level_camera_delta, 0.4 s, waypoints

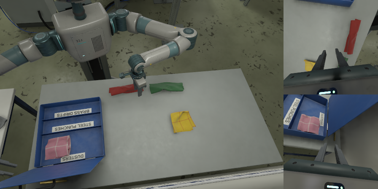R -658 1040 60, 68 71 -18, 5 -29 -95, 34. L 12 953 505, 4 100 -8, -45 9 89, 40. Base. Camera 2045, 3 89 45, 100 -4 0

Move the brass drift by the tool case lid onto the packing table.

R570548454510504489500 L500500500 B500500500
